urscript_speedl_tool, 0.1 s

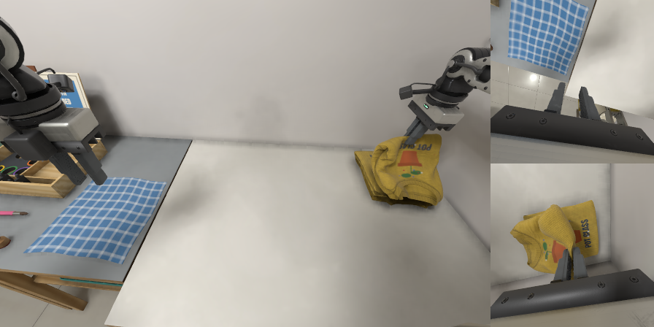R 482 333 465, 0 100 9, 5 -9 99, 7. L -277 249 234, 0 100 0, 100 0 0, 28. Base. Head -12 43. Camera 1290, 0 68 73, 100 0 0

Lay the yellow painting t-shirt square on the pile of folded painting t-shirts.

speedl(in_tool([-0.005, 0.036, 0.034, -0.13, -0.08, 0.01]), a=5) # right
rq_move(245) # right
speedl(in_tool([0.000, 0.000, 0.000, 0.00, 0.00, 0.00]), a=5) # left
rq_move(191) # left
set_base([0.000, 0.000, 0.00])
set_head([0.00, 0.00])
